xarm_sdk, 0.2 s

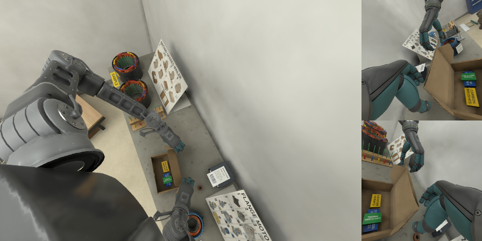R 183 9 205, 11 7 -99, 82 55 13, 50, tips 15 14 124, 21 79 125, 4 79 125, -12 80 122. L 258 208 201, 5 -14 -99, -26 95 -15, 50, tips 15 -14 124, 21 -79 126, 4 -80 126, -13 -80 122. Base. Head 55 69. Camera 192 46 1028, 21 30 -93, 82 -57 0
right.set_servo_cartesian([182.6, 8.8, 204.7, 172.4, 0.2, 124.0])
right.set_gripper_position(442)
right.move_thumb(15.2, 14.0, 124.3)
right.move_index(21.2, 78.9, 125.1)
right.move_middle(4.0, 78.9, 125.2)
right.move_ring(-12.4, 79.8, 121.7)
left.set_servo_cartesian([258.0, 207.8, 201.5, -171.4, 0.3, -164.6])
left.set_gripper_position(446)
left.move_thumb(14.7, -14.2, 124.4)
left.move_index(20.9, -79.4, 125.6)
left.move_middle(4.0, -79.7, 125.7)
left.move_ring(-12.7, -80.2, 121.5)
base.move(0.0, 0.0, 0.0)
head.move(54.9, 68.7)

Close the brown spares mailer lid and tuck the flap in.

right.set_servo_cartesian([182.8, 19.5, 181.9, 171.9, 0.0, 122.3])
right.set_gripper_position(443)
right.move_thumb(15.3, 13.9, 124.3)
right.move_index(21.1, 79.1, 125.1)
right.move_middle(4.0, 79.0, 125.2)
right.move_ring(-12.4, 80.3, 121.7)
left.set_servo_cartesian([250.9, 199.6, 180.2, -171.4, 0.3, -162.5])
left.set_gripper_position(442)
left.move_thumb(14.8, -14.3, 124.5)
left.move_index(20.9, -80.0, 125.4)
left.move_middle(4.0, -79.8, 125.7)
left.move_ring(-12.6, -80.3, 121.5)
base.move(0.0, -0.1, 0.0)
